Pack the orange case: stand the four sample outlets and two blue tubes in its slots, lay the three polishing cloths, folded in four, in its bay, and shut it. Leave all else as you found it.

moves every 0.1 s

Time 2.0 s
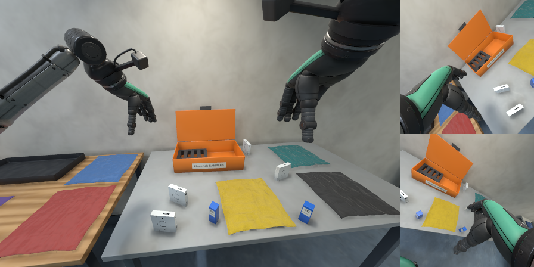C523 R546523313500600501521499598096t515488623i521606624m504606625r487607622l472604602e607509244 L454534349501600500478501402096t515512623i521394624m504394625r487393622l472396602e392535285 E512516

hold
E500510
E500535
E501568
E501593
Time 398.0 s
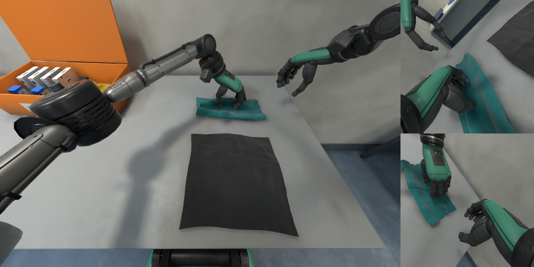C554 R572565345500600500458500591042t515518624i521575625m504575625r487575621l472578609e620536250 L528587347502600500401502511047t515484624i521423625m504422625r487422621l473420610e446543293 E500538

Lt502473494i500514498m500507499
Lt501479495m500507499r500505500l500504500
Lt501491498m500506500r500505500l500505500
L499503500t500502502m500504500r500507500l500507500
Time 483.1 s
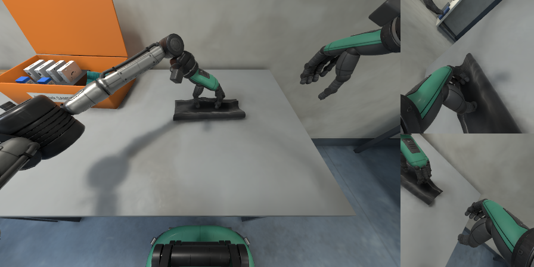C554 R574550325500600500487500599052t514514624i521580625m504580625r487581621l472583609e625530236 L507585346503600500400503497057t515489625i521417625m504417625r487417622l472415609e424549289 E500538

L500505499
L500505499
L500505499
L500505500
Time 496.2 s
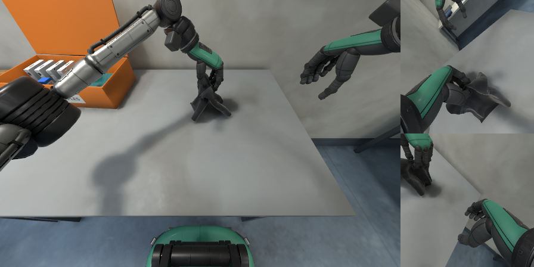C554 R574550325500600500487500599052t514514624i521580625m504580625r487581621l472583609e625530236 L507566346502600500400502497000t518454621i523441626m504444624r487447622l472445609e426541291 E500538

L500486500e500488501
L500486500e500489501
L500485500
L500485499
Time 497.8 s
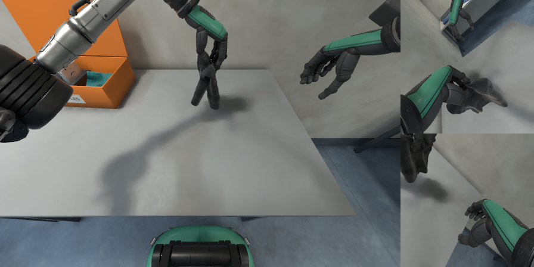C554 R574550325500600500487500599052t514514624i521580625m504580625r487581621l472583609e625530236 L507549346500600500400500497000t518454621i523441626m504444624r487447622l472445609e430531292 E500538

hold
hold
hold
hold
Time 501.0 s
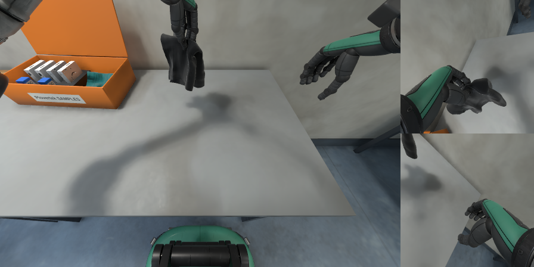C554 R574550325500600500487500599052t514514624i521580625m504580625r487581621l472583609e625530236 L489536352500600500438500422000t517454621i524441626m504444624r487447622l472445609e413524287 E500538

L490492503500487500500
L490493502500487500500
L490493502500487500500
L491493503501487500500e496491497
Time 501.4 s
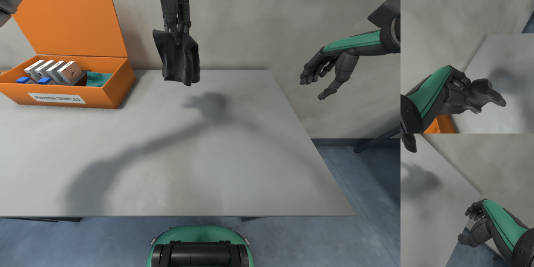C554 R574550325500600500487500599052t514514624i521580625m504580625r487581621l472583609e625530236 L486534353500600500451500413000t517454621i524441626m504444624r487447622l472445609e412522286 E500538

L491492503501488501500
L490493503500487501500
L490492503500487500500
L491493503500487500500
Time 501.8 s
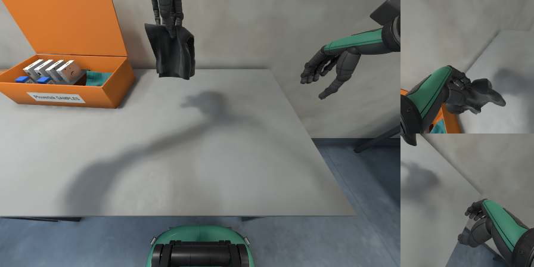C554 R574550325500600500487500599052t514514624i521580625m504580625r487581621l472583609e625530236 L481530354500600500469500405000t517454621i524441626m504444624r487447622l472445609e411518285 E500538

L490492503500487500500
L491493503500488500500
R500500500 L492494503500489500500
L493495502500490501500
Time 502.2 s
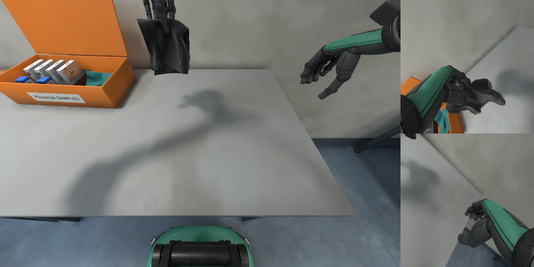C554 R573550325500600500487500599052t514514624i521580625m504580625r487581621l472583609e625530236 L478528356500600500486500401000t517454621i524441626m504444624r487447622l472445609e412516285 E500538

L495496501501493501500
L496497500501495500500
L498498500
hold
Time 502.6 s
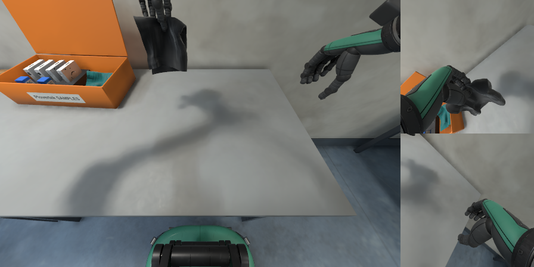C554 R574550325500600500487500599052t514514624i521580625m504580625r487581621l472583609e625530236 L476527356500600500492500400000t517454621i524441626m504444624r487447622l472445609e412515285 E500538

hold
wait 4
B500502500
B501510500
B503521500
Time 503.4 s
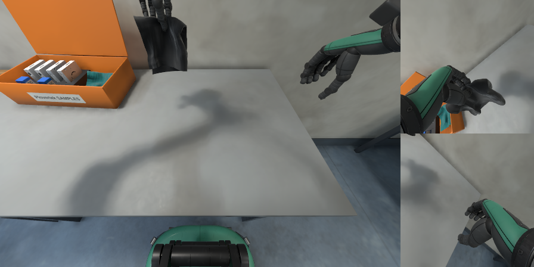C554 R573550325500600500487500599052t514514624i521580625m504580625r487581621l472583609e624530236 L476527356500600500492500400000t517454621i524441626m504444624r487447622l472445609e412515285 E500538

B505533499
B507543499
B509552499
B510559500
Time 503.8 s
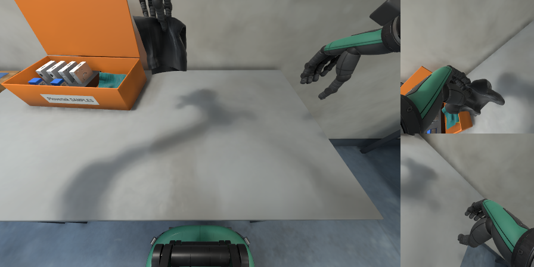C554 R573550325500600500487500599052t514514624i521580625m504580625r487581621l472583609e625530236 L476527356500600500492500400000t517454621i524441626m504444624r487447622l472445609e412515285 E500538

B510565499
B510569499
B511571499
B511570500
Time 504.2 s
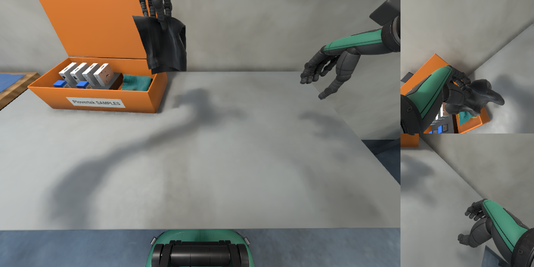C554 R574550325500600500487500599052t514514624i521580625m504580625r487581621l472583609e625530236 L477527356500600500492500400000t517454621i524441626m504444624r487447622l472445609e413515285 E500538

B511569499
B510565499
B509559499
B508552500
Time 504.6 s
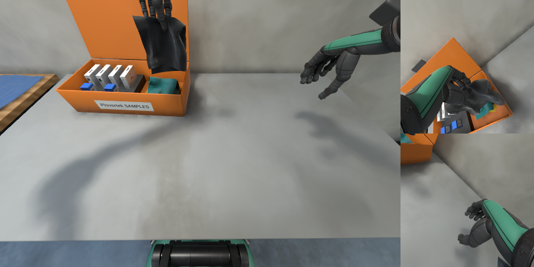C554 R574550325500600500487500599052t514514624i521580625m504580625r487581621l472583609e626530236 L477527356500600500492500400000t517454621i524441626m504444624r487447622l472445609e413515285 E500538

B507543499
B505533499
B503522500
B502511500
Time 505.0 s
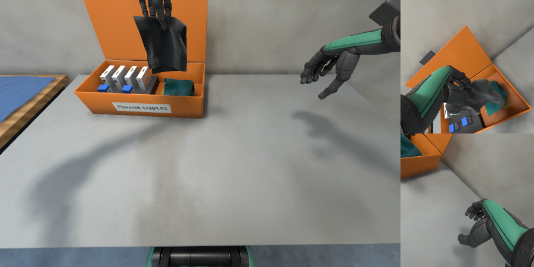C554 R574550325500600500487500599052t514514624i521580625m504580625r487581621l472583609e626530236 L477527356500600500492500400000t517454621i524441626m504444624r487447622l472445609e413515285 E500538

hold
hold
hold
hold
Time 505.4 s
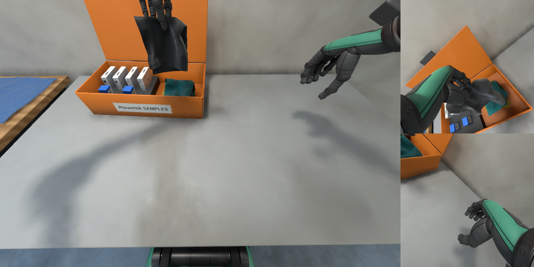C554 R573550325500600500487500599052t514514624i521580625m504580625r487581621l472583609e625530236 L477527356500600500492500400000t517454621i524441626m504444624r487447622l472445609e412515285 E500538

hold
hold
hold
hold
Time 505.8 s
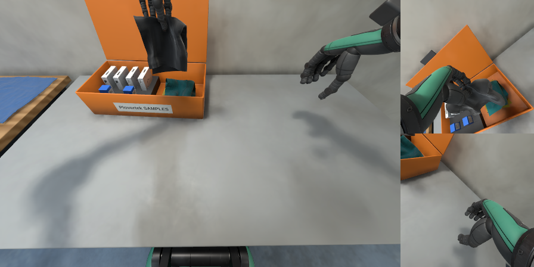C554 R574550325500600500487500599052t514514624i521580625m504580625r487581621l472583609e625530236 L477527356500600500492500400000t517454621i524441626m504444624r487447622l472445609e413515285 E500538

hold
hold
hold
hold
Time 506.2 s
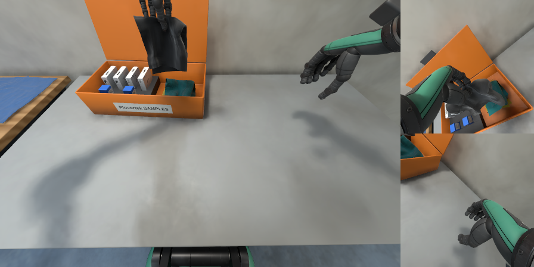C554 R574550325500600500487500599052t514514624i521580625m504580625r487581621l472583609e625530236 L477527356500600500492500400000t517454621i524441626m504444624r487447622l472445609e412515285 E500538

L501501499
L501502499
L502504499
L503506499
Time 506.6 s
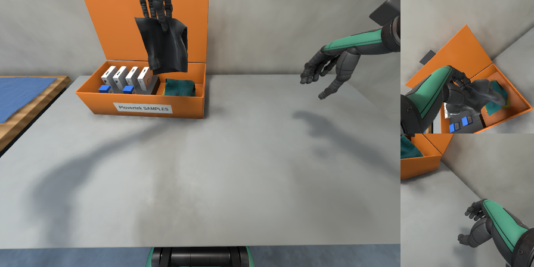C554 R574550325500600500487500599052t514514624i521580625m504580625r487581621l472583609e625530236 L477528356500600500492500400000t517454621i524441626m504444624r487447622l472445609e412516285 E500538

L504508498
L504509498
L504510498
L504510498
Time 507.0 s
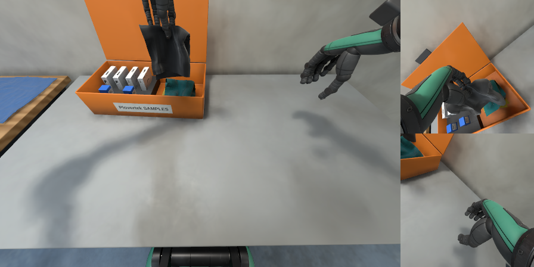C554 R574550325500600500487500599052t514514624i521580625m504580625r487581621l472583609e625530236 L479531355500600500492500400000t517454621i524441626m504444624r487447622l472445609e412517286 E500538

L504510498
L504509498
L503510498
L502510499
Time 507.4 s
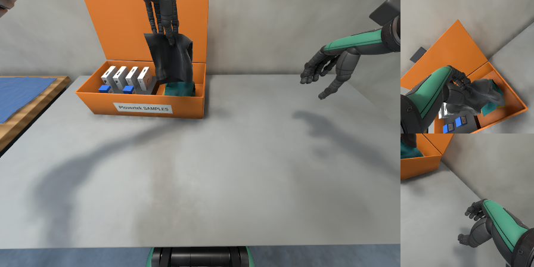C554 R573550325500600500487500599052t514514624i521580625m504580625r487581621l472583609e625530236 L480536355500600500492500400000t517454621i524441626m504444624r487447622l472445609e412519286 E500538

L501510499
L500510499
L500511498
L500511498
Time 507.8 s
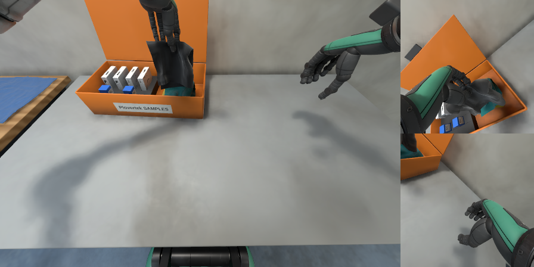C554 R573550325500600500487500599052t514514624i521580625m504580625r487581621l472583609e625530236 L480539354500600500492500400000t517454621i524441626m504444624r487447622l472445609e411522286 E500538

L500511498
L500510498
L500510497
L500509496
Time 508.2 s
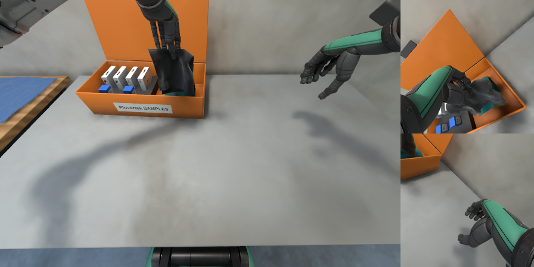C554 R574550325500600500487500599052t514514624i521580625m504580625r487581621l472583609e625530236 L480544353500600501492501400000t517454621i524441626m504444624r487447622l472445609e410524285 E500538

L499508494
L499506492
L499505491
L500505490499500500500e495498497
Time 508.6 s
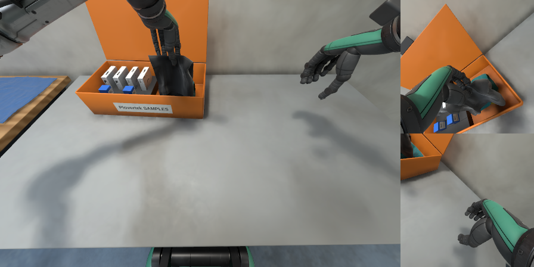C554 R574550325500600500487500599052t514514624i521580625m504580625r487581621l472583609e625530236 L480547351500600501492501400000t517454621i524441626m504444624r487447622l472445609e408525284 E500538

L499506491
L499505491
L499507492
L500506494
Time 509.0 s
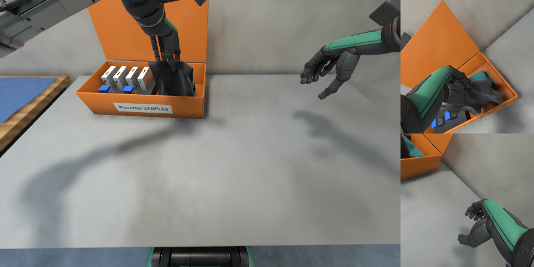C554 R574550325500600500487500599052t514514624i521580625m504580625r487581621l472583609e625530236 L480550347500600500492500400000t517454621i524441626m504444624r487447622l472445609e405526283 E500538

L500507497
L500508500
L500509503
L500509505
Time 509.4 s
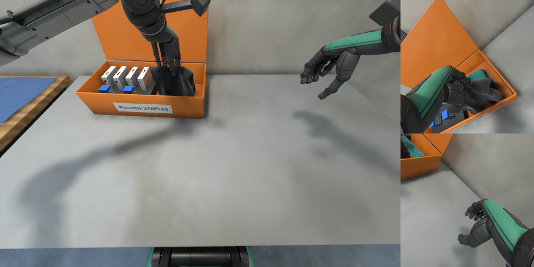C554 R574550325500600500487500599052t514514624i521580625m504580625r487581621l472583609e625530236 L480553347500600500492500400000t517454621i524441626m504444624r487447622l472445609e405527283 E500538

L500508506
L500508507
L501507507
L501507508
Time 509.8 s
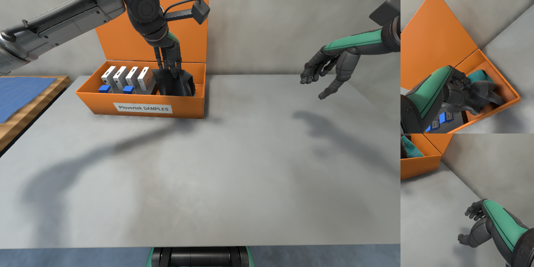C554 R574550325500600500487500599052t514514624i521580625m504580625r487581621l472583609e625530236 L480556350500600500492500400000t517454621i524441626m504444624r487447622l472445609e406529284 E500538

L500507508
L500507508
L501506508501500500500
L501506509
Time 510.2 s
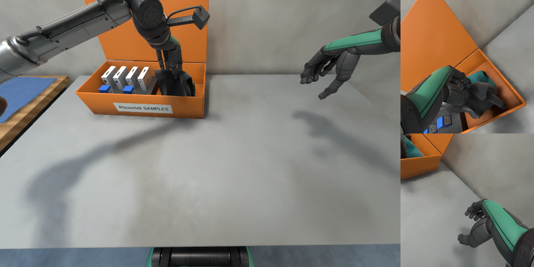C554 R574550325500600500487500599052t514514624i521580625m504580625r487581621l472583609e625530236 L480559353500600500492500400000t517454621i524441626m504444624r487447622l472445609e407530284 E500538

L501506508
L500507508
L500507508
L500507509
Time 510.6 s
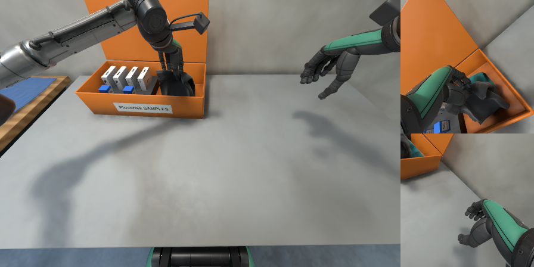C554 R574550325500600500487500599052t514514624i521580625m504580625r487581621l472583609e625530236 L481562357500600500492500400000t517454621i524441626m504444624r487447622l472445609e409531285 E500538

L501506508
L501506508
L500507508
L500507508
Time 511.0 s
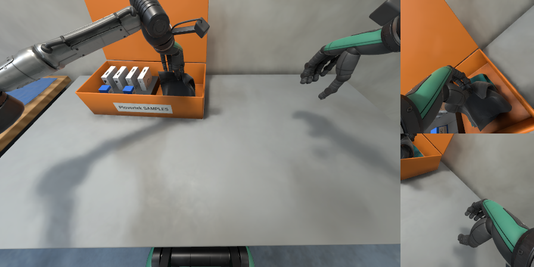C554 R573550325500600500487500599052t514514624i521580625m504580625r487581621l472583609e625530236 L481565360500600500492500400000t517454621i524441626m504444624r487447622l472445609e410532286 E500538

L500507507
L501507507
L500508507
L500508507
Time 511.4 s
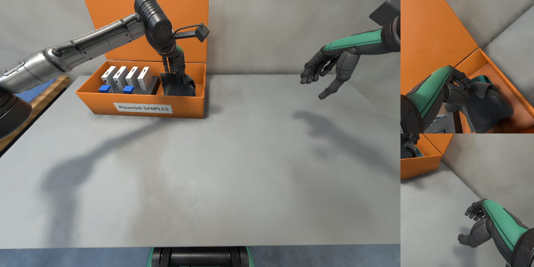C554 R574550325500600500487500599052t514514624i521580625m504580625r487581621l472583609e625530236 L481568363500600500492500400000t517454621i524441626m504444624r487447622l472445609e412534287 E500538

L500508508
L501507508
L501507507
L500507507e503499502
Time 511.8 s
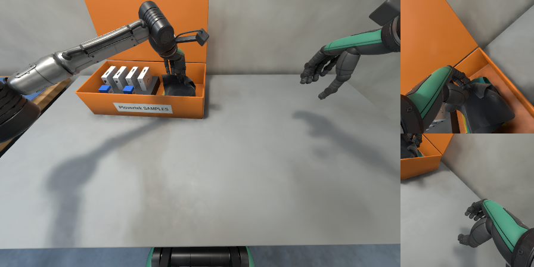C554 R574550325500600500487500599052t514514624i521580625m504580625r487581621l472583609e625530236 L481572366500600500492500400000t517454621i524441626m504444624r487447622l472445609e414535287 E500538

L500506507
L500505506
L501503504
L500503502
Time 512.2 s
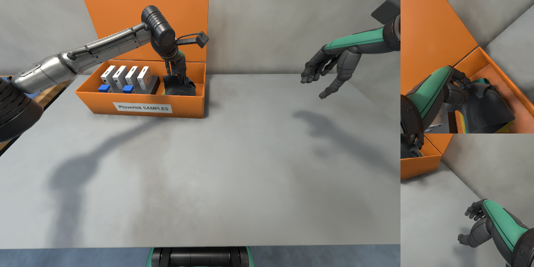C554 R574549325500600500487500599052t514514624i521580625m504580625r487581621l472583609e625530236 L482574369500600500492500400000t517454621i524441626m504444624r487447622l472445609e415535288 E500538

hold
hold
L500499500
hold
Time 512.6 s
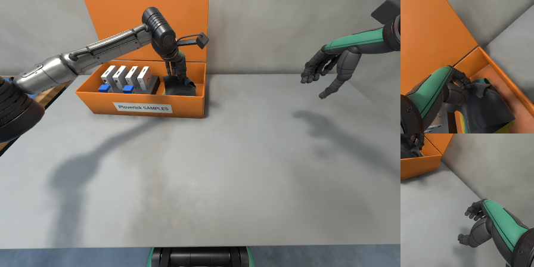C554 R574549325500600500487500599052t514514624i521580625m504580625r487581621l472583609e625530236 L482574369500600500492500400000t517454621i524441626m504444624r487447622l472445609e415535288 E500538

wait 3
L500500500t502476487i496519492
L500500501t501484492i497514494m501505498r500499500l500498500
L500501501t499500500i498506498m500499500r500495500l500495500
Lt499511503i500501500m500496501r500493500l500494500
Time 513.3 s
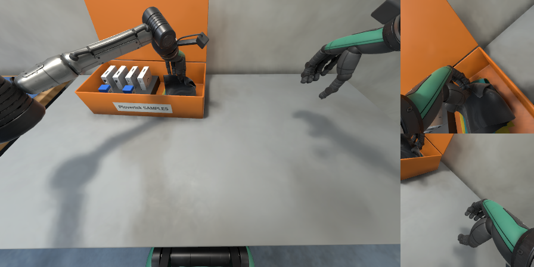C554 R573549325500600500487500599052t514514624i521580625m504580625r487581621l472583609e625530236 L482574369500600500492500400000t517454621i522441625m504444624r487446622l472443609e416535288 E500538

L500501501t498515503i499498500m500494501r500492500l500493500
Lt498513503i499498500m500496501r500496500l500496500
L500500501t499508501i500496500m500496500r500496500l500496500
L500500501t500503500m500498500r500498500
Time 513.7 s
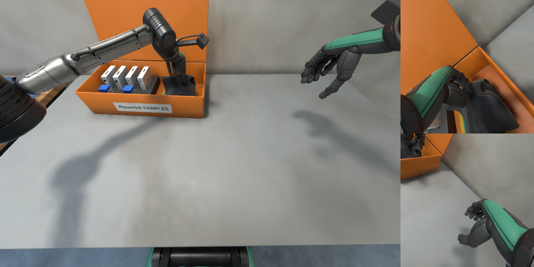C554 R573549325500600500487500599052t514514624i521580625m504580625r487581621l472583609e625530236 L482575370500600500492500400015t515469625i521439625m504438625r487438622l472437609e416535288 E500538

L500500501t500502500i500497500m500497500r500497500l500496500
L500501501i500498500
L500501501t500502500i500497500m500497500r500497500l500497500
L500500501t500502500
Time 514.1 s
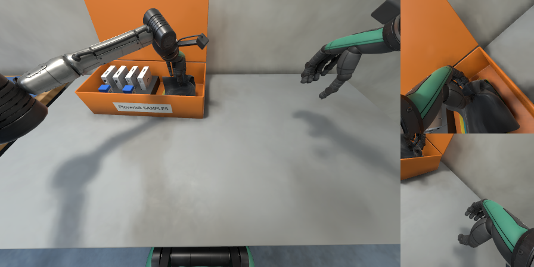C554 R574549325500600500487500599052t514514624i521580625m504580625r487581621l472583609e625530236 L482575370500600500492500400020t515471625i521436625m504436625r487435622l472433609e416535288 E500538

L500500501500501500500t500503500i500497500m500498500r500497500l500498500
L500500501l500498500
L500498501m500499500
L500496501
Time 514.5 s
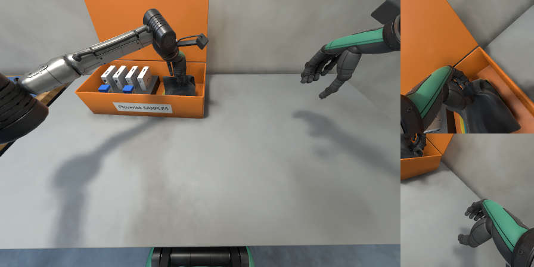C554 R574549325500600500487500599052t514514624i521580625m504580625r487581621l472583609e625530236 L482575371500600500491500400025t514473625i521433625m504433625r487432622l472430609e416535288 E500538

L500492502
L501490503
L501486503
L500485503
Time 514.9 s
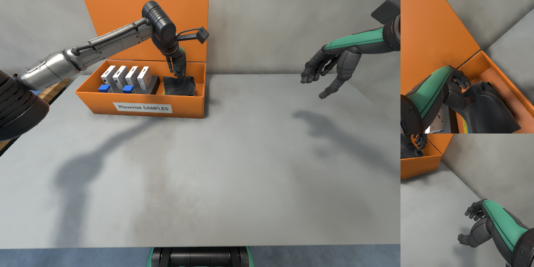C554 R574549325500600500487500599052t514514624i521580625m504580625r487581621l472583609e625530236 L482572372500600500491500400026t514474625i521433625m504433625r487432622l472430609e418534289 E500538

L499484502
L499484500
L500483499
L500483499
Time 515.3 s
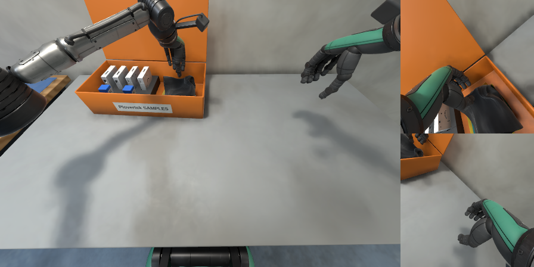C554 R574549325500600500487500599052t514514624i521580625m504580625r487581621l472583609e625530236 L482565372500600500491500400026t514474625i521433625m504433625r487432622l472430609e418531289 E500538

L500484499
L500484498
L500483497
L499483496e499490499
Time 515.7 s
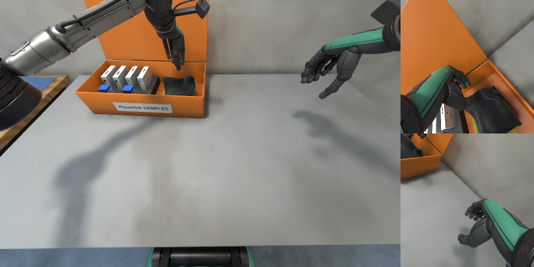C554 R573549325500600500487500599052t514514624i521580625m504580625r487581621l472583609e625530236 L482559372500600500491500400026t514474625i521433625m504433625r487432622l472430609e419529289 E500538

L499484496e499490499
L498484495
L498485495
L498485496500499500500
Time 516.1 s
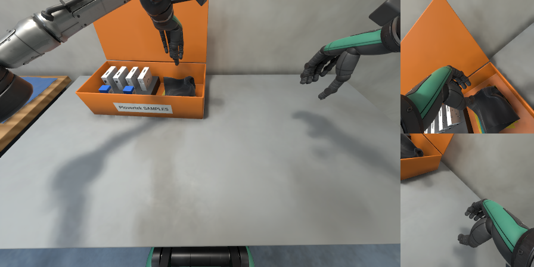C554 R573550325500600500487500599052t514514624i521580625m504580625r487581621l472583609e625530236 L481553370500600500491500400026t514474625i521433625m504433625r487432622l472430609e418526289 E500538

L499486496
L499488496
L499491497
L499494498
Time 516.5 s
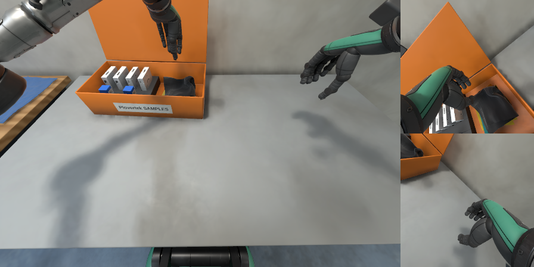C554 R574550325500600500487500599052t514514624i521580625m504580625r487581621l472583609e625530236 L481548369500600500492500400026t514474625i521433625m504433625r487432622l472430609e418524289 E500538

hold
hold
L500499500
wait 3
L499497500501500500500r500501500
L498494500502500500500r500500499
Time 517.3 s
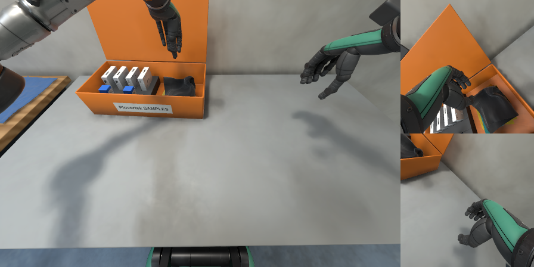C554 R574550325500600500487500599052t514514624i521580625m504580625r487581621l472583609e625530236 L481547368500600500492500400026t514474625i521433625m504433625r487432622l472430609e418524289 E500538

L497489500504500500500
L497486500505500500500m500499500r500499500
L496482500506500499500
L495479500507500499500t501501500i500499500l500499500
